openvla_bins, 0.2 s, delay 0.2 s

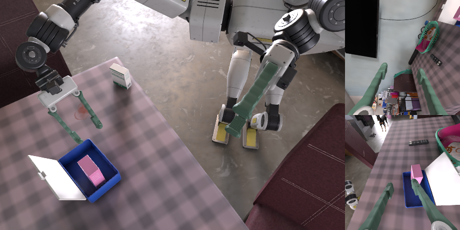R -247 48 819, 51 80 31, -70 60 -40, 54. L 128 9 542, -58 76 -30, 4 39 92, 90. Camera 880, 0 -55 -84

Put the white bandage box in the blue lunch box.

131 95 150 128 124 123 142 128 128 128 128 128 128 184
